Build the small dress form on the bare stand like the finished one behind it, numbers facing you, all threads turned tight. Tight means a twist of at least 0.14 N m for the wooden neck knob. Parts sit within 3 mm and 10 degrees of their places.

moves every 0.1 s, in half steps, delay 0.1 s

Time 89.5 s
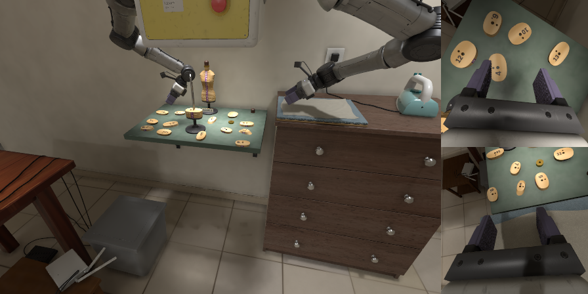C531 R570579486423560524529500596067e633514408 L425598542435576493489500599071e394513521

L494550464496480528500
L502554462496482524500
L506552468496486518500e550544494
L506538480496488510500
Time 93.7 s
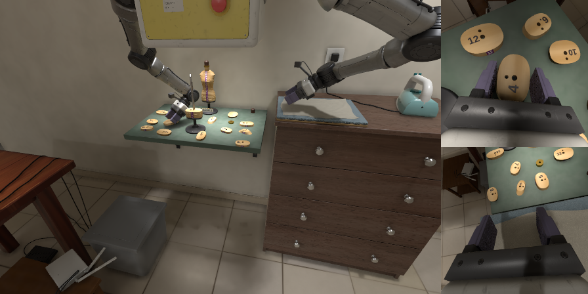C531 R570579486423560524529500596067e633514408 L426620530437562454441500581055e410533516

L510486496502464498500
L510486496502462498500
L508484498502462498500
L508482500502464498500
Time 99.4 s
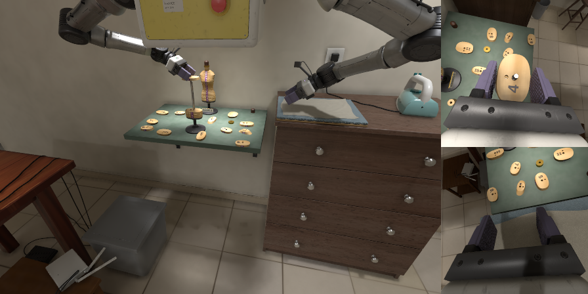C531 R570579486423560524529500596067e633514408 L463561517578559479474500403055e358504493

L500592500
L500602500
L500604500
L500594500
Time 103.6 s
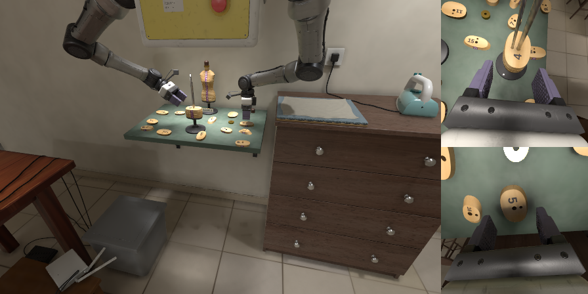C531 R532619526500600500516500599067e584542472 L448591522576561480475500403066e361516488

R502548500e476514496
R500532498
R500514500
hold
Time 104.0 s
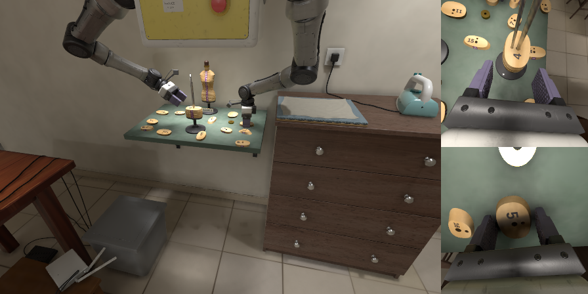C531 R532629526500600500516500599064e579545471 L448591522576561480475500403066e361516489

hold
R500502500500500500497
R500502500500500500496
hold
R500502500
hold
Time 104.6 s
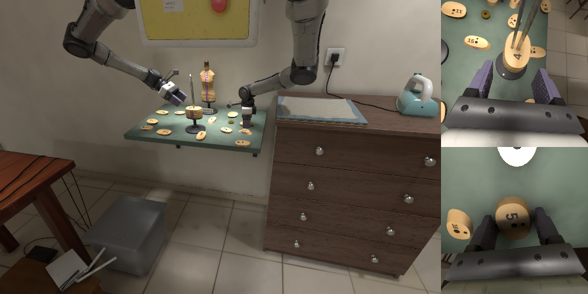C531 R532629526500600500516500599062e579545471 L448591522576561480475500403066e361516489

R500502500500500500497
hold
R500502500500500500497
hold
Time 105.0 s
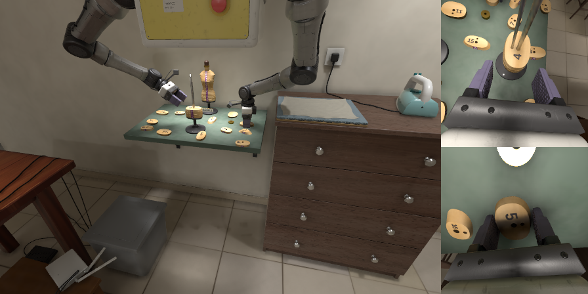C531 R532629527500600500516500599054e579545471 L448591522576561480475500403066e361516489

R500502498500500500497
hold
hold
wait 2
R500480498500502500500
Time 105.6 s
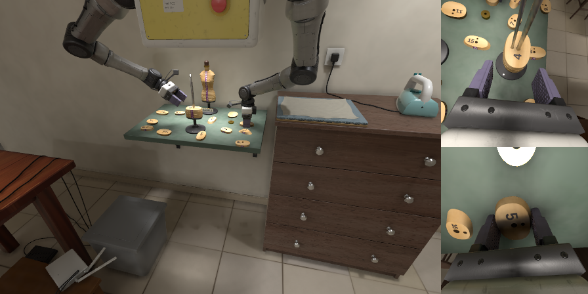C531 R532629527500600500516500599053e579545471 L448591522576561480475500403066e361516489

R502462496500504500500
R512458488500508500500
R520470478500510500500
R522504476500510500500
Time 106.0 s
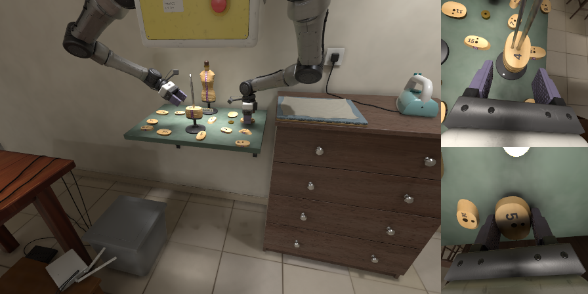C531 R534622525500600500520500598053e584543470 L448591522577561480475500403066e361516489

R518536482500508500500
R508540490500506500500
R500528496
R500514500
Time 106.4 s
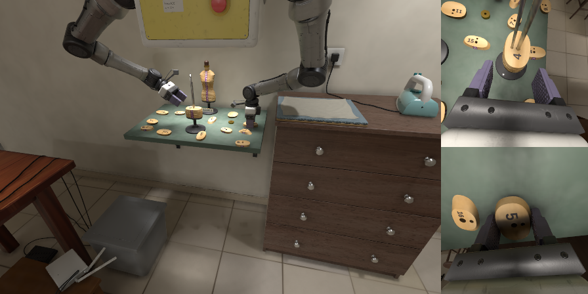C531 R537628521500600500525500597053e586545466 L448591522576561480475500403066e361516489

hold
hold
hold
R500500500500500500510
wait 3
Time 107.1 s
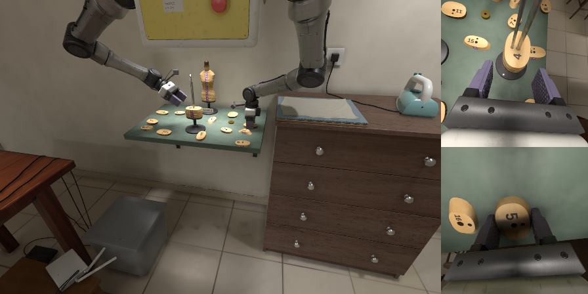C531 R537629521500600500525500597053e585546466 L448591522576561480475500403066e361516489

hold
hold
R500490500e508492506
R500470500e518484506
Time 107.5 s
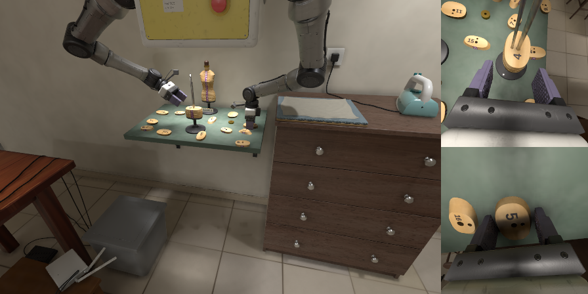C531 R537629521500600500525500597063e585546466 L448591522576561480475500403066e361516489

R502456502
R500454500
R500468498 L500500500
R500484500
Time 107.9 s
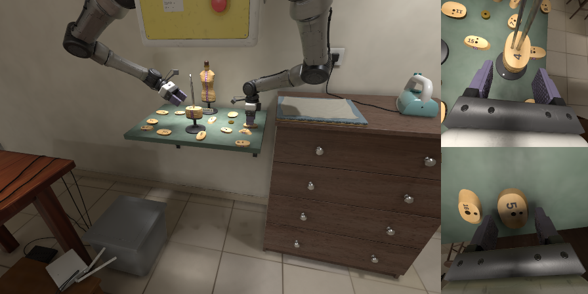C531 R537621521500600500525500597063e589543467 L448591522577561480475500403066e361516489

hold
hold
hold
R498484500500500500505
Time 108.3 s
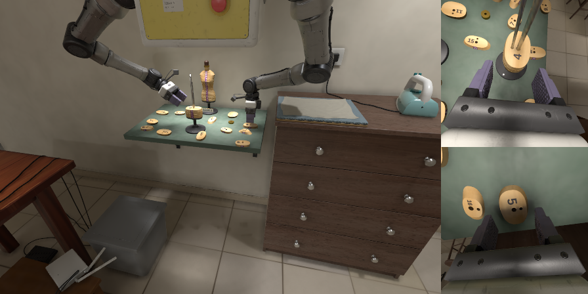C531 R537619521500600500525500597063e590542467 L448591522576561480475500403066e361516489

R494468500
R494462502
R494468502
R496488500
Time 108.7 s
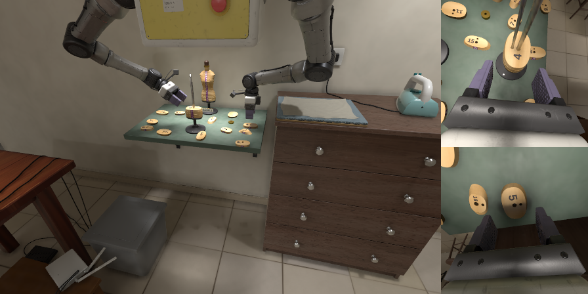C531 R536613521500600500526500597068e591541467 L448591522577561480475500403066e361516489

R498508500
hold
hold
hold
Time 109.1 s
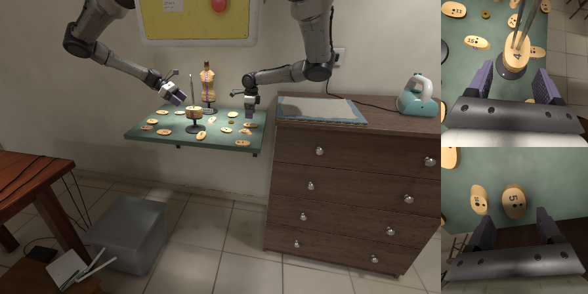C531 R535613521500600500525500597068e591541467 L448591522576561480475500403066e361516489

R504526498e496502500
R508550498500500500497
R508562498
R504562498
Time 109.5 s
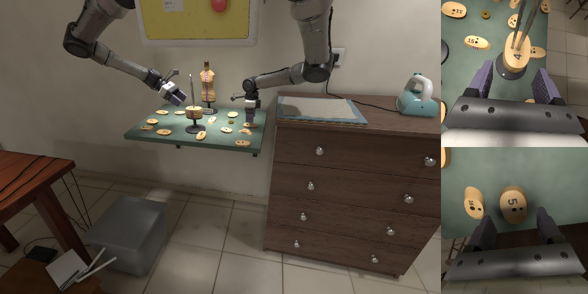C531 R536620521500600500525500597068e590542467 L448591522576561480475500403066e361516489

R500550500
R500532500
hold
R502504500500500500497
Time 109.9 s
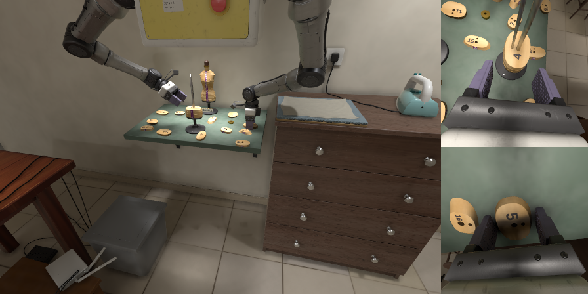C531 R537629521500600500525500597065e585546466 L448591522576561480475500403066e361516489

R500502500
R500502500500500500497
hold
R500502500500500500497
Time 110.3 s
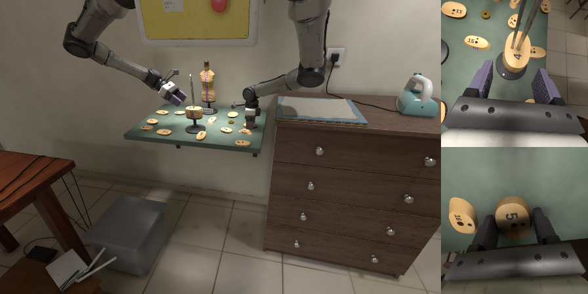C531 R537629521500600500525500597059e584546466 L448591522576561480475500403066e361516489

hold
R500502500500500500497
hold
R500502498500500500497
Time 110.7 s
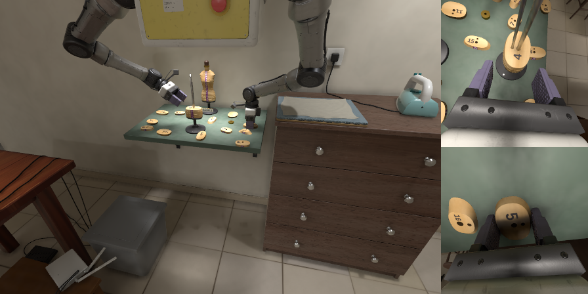C531 R537629521500600500525500597053e584546466 L448591522577561480475500403066e361516489

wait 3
R500476500
R500454500e526482506
R502472502
R500508502
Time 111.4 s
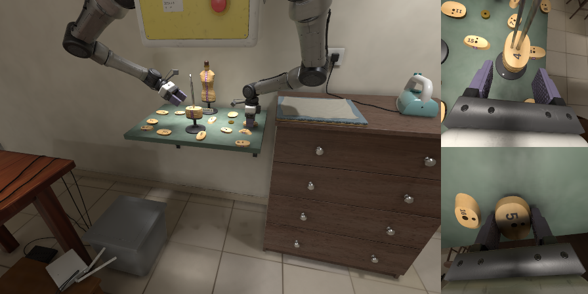C531 R537625521500600500525500597053e587544467 L448591522576561480475500403066e361516489

R498530498
R498532498
R500518500
hold
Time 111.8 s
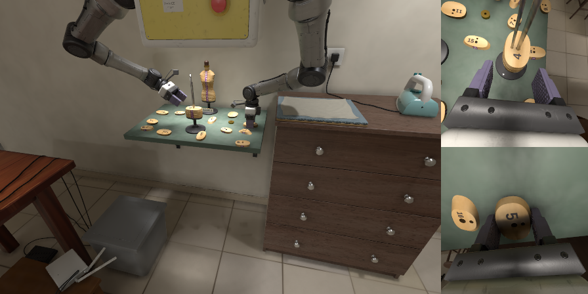C531 R537629521500600500525500597053e585545467 L448591522576561480475500403066e361516489

hold
R500500500500500500510
hold
hold
hold
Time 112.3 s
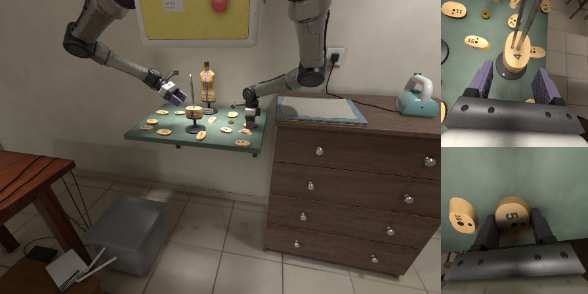C531 R537629521500600500525500597058e585546466 L448591522576561480475500403066e361516489

R500498500
R500480500
R502462500
R502454502
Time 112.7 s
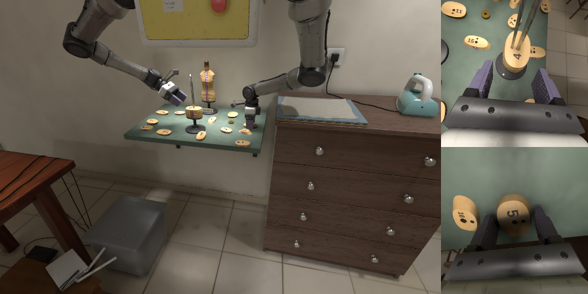C531 R537626521500600500525500597063e586545466 L448591522576561480475500403066e361516489

R500458500e520482506
R500476500
R500492500
hold
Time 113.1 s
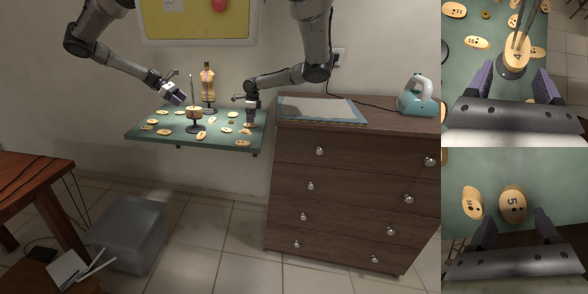C531 R537619521500600500525500597063e590542467 L448591522577561480475500403066e361515489

hold
R504484498500500500505
R506466498
R498460502
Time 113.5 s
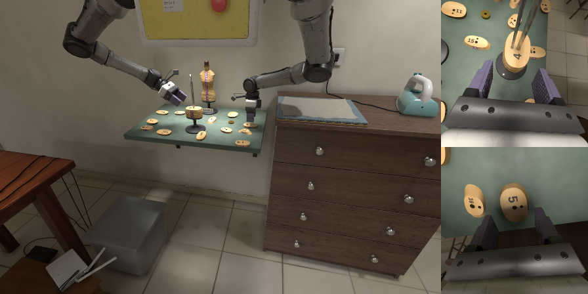C531 R537617521500600500525500597063e591542467 L448591522576561480475500403066e361516489

R486468504500498500500
R484490504
R494508500
R500510498
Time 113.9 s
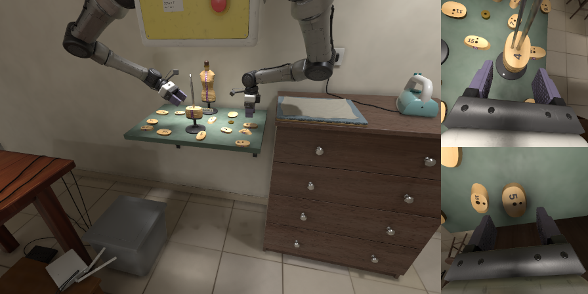C531 R535612522500600500524500597068e592540468 L448591522576561480475500403066e361516489

hold
hold
R504526500
R508552500500502500497
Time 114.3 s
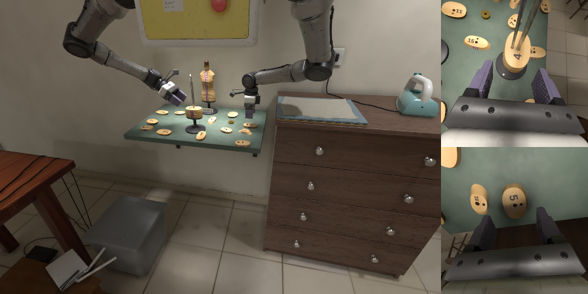C531 R535613521500600500524500597068e591540468 L448591522576561480475500403066e361516489

R506564498e478518498
R502562500e476516500
R502548502
R500530498
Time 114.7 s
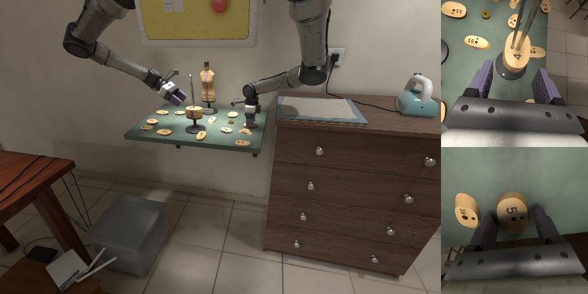C531 R537627521500600500525500597065e587544467 L448591522576561480475500403066e361516489

R500514500
hold
R502502500500500500497
hold
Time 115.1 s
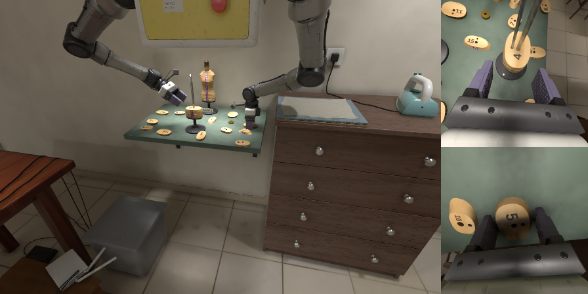C531 R537629521500600500525500597064e584545467 L448591522576561480475500403066e361516489

hold
R500502500500500500497
hold
R500502500500500500497
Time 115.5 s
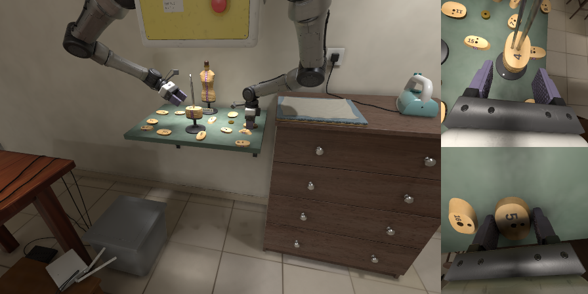C531 R537629521500600500525500597058e585546467 L448591522577561480475500403066e361516489

hold
R500502498500500500497
hold
hold
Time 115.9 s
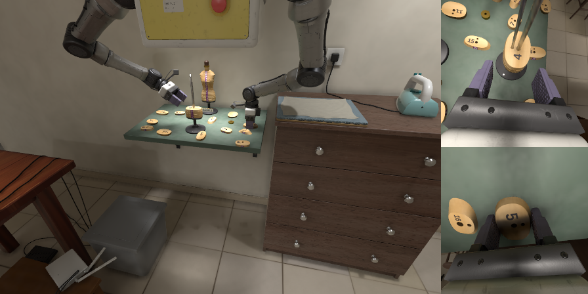C531 R537629521500600500525500597053e585546467 L448591522577561480475500403066e361516489

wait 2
R500484500
R500466500
R502462502
R502472500
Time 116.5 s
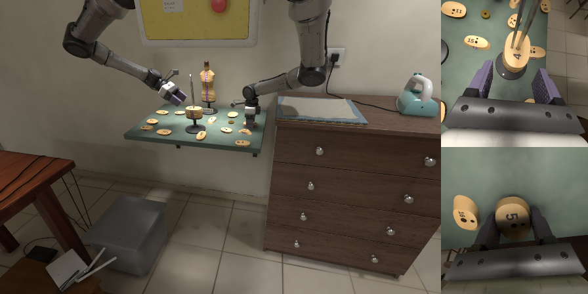C531 R537626521500600500525500597053e586545467 L448591522576561480475500403066e361516489

R500502498
R500532498
R498536498e482508502
R500524500
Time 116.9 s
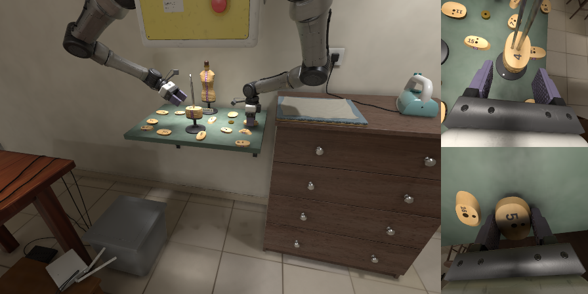C531 R537626521500600500525500597053e586545466 L448591522576561480475500403066e361516489

R500512502
hold
hold
hold
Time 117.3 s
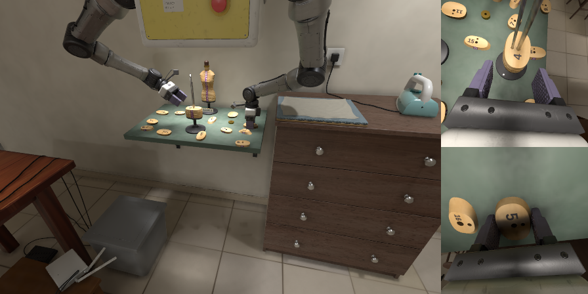C531 R537629521500600500525500597053e585545467 L448591522576561480475500403066e361516489

R502500500500500500510
hold
hold
hold
hold
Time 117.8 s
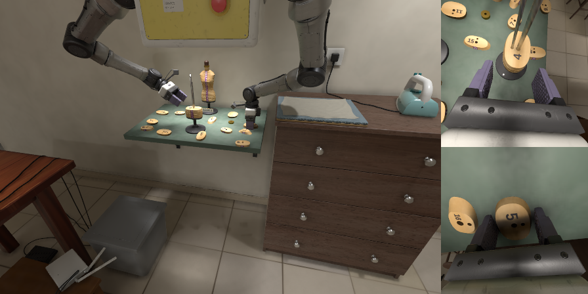C531 R537629521500600500525500597063e585545467 L448591522576561480475500403066e361516489

hold
R500496500
R500480500
R500462502
R500454502
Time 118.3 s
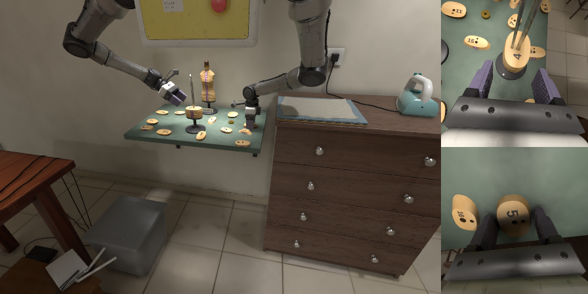C531 R537626521500600500525500597063e586545466 L448591522576561480475500403066e361516489

R500458500
R500476498
hold
hold
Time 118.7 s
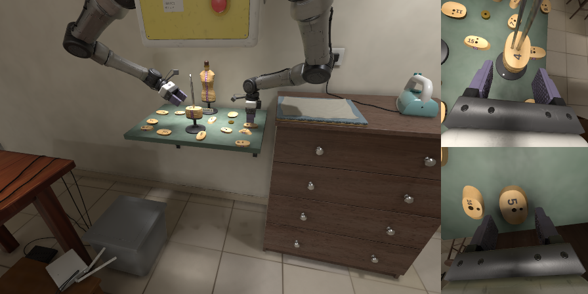C531 R537619521500600500525500597063e590543466 L448591522577561480475500403066e361516489

hold
R506482500500498500500e514488504
R514460498500496500500e530478502
R526444496500494502500e544472496
R532440494500492502500
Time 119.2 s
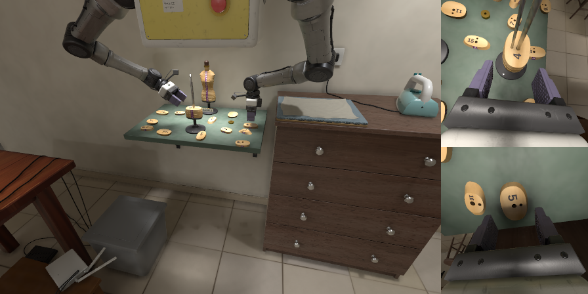C531 R538615521500600500524500597063e593540467 L448591522576561480475500403066e361516489

R536448492500490502500
R536462492500490504500
R530478494500492502500
R522488496500494502500
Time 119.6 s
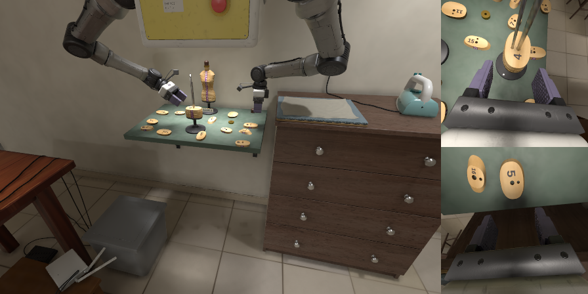C531 R546604519498600500517500599063e603535464 L448591522577561480475500403066e361516489

R510494498
hold
hold
hold
hold
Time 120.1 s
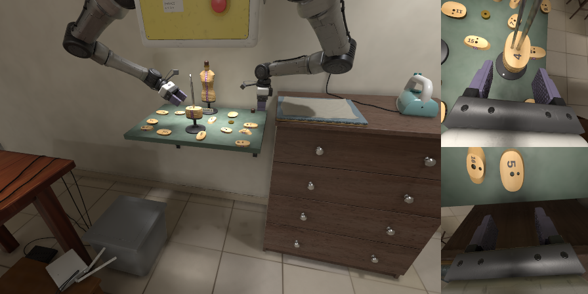C531 R549602518497600500514500599063e605533463 L448591522576561480475500403066e361516489

B500504500
B500514500
B500528500
B500542500
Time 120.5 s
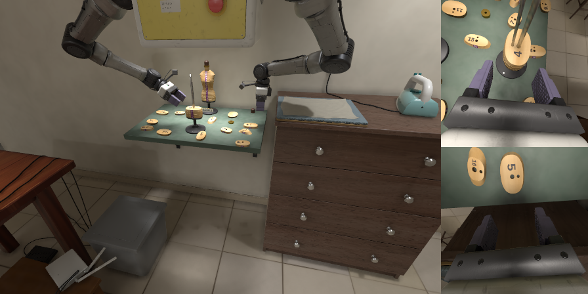C531 R546602519497600500515500599063e603533463 L445592523577561480475500403066e359516490

B500552500
B500558500
B500560500
B500558500
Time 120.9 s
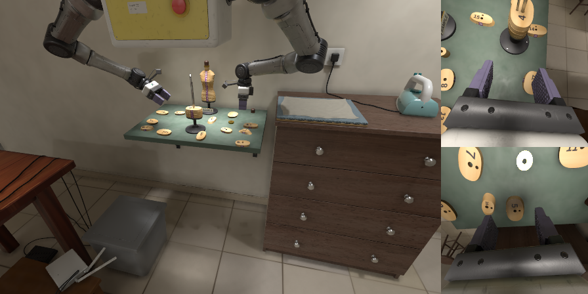C531 R523602525497600500514500599063e583533469 L422591529576561480475500403066e338516495

B500551500
B500541500
B500529500
B500515500
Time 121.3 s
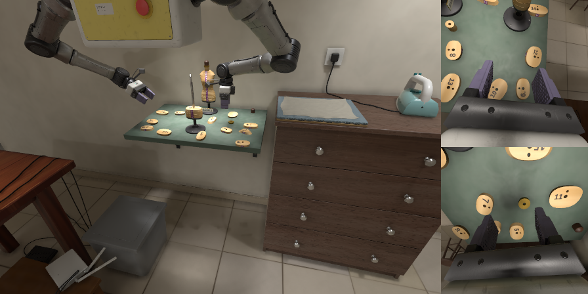C531 R502602531497600500514500599063e560533474 L401591534576561480475500403066e316516501

hold
hold
hold
hold
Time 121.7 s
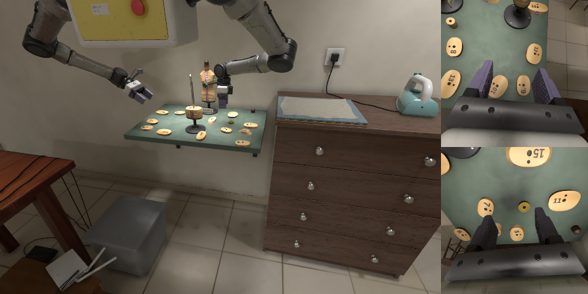C531 R501602531497600500515500599063e557533475 L400591535577561480475500403066e313516502

hold
hold
R504502498500500500505
R522506494500502500500
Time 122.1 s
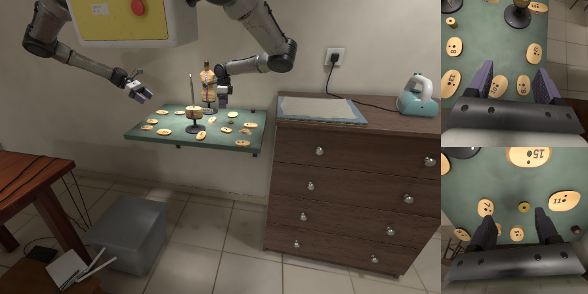C531 R500602531497600500514500599063e557533475 L400591535577561480475500403066e313516502

R548512488
R574516480500504498500
R590518476500508496500
R598516473498510496500e546478456
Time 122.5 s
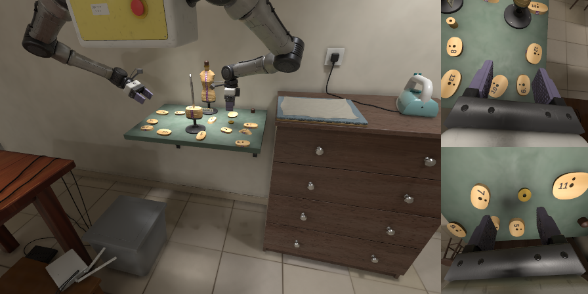C531 R512605528498600501517500599068e562532470 L400591535577561480475500403066e313516502

R598514475500508498500e544474458
R584520478500508498500e532482462
R564526480500506498500
R538528488500504500500
